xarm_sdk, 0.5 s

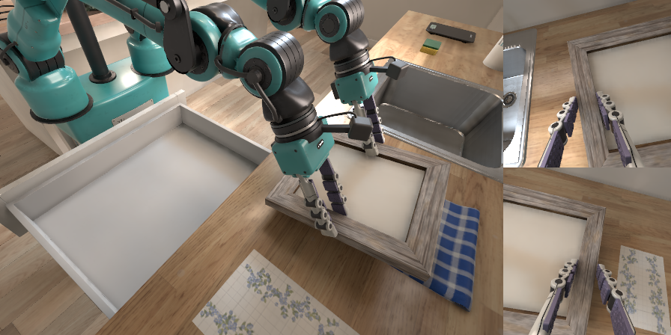R 878 -130 240, 59 0 -80, 0 -100 0, 37. L 877 102 240, 60 0 -80, 0 -100 1, 37. Camera 875 -398 592, -34 57 -75, 81 58 6
right.set_servo_cartesian([877.9, -130.1, 239.6, 179.9, -36.4, 0.2])
right.set_gripper_position(274)
left.set_servo_cartesian([876.8, 102.0, 239.8, 179.5, -36.7, 0.5])
left.set_gripper_position(273)

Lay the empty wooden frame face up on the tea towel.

right.set_servo_cartesian([931.8, -99.6, 210.5, 179.9, -37.9, 0.0])
right.set_gripper_position(203)
left.set_servo_cartesian([931.5, 132.4, 210.5, 179.5, -37.6, 0.7])
left.set_gripper_position(3)
